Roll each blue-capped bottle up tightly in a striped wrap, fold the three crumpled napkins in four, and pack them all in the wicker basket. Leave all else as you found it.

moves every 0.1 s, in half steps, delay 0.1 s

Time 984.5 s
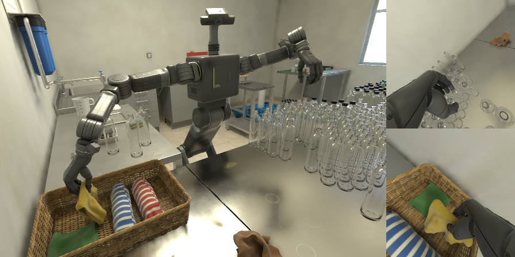C522 R401615394520598508421521443000t512544622i517557626m504556625r487550622l473551609e416539481 L630544492500600500468500595031t515476624i521430625m504430625r487429622l472427609e657513585

R494520499493502507500
R490516502493504507500e502490491
R484514503494506509500
R483510506494506511500
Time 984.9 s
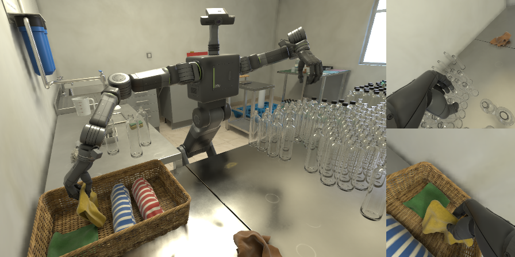C522 R399620394515599504419515443000t512544622i517557626m504556625r487550622l473551609e417538480 L630544492500600500468500595031t515476624i521430625m504430625r487429622l472427609e657513585

R481510508492506512500
R481508508492504512500
R479510506492504512500
R480510504495504513500
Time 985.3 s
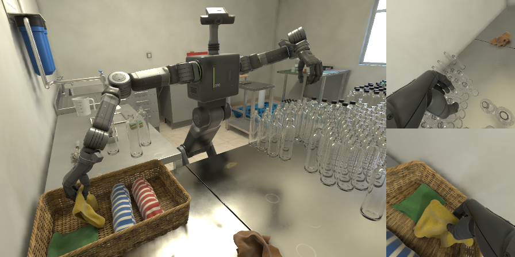C522 R395623395508600499416506446000t512544622i517557626m504556625r487550622l473551609e416538480 L630544492500600500468500595031t515476624i521430625m504430625r487429622l472427609e657513585

R482510502495504513500
R484508501494504511500
R486508501496504511500
R490506500496502509500
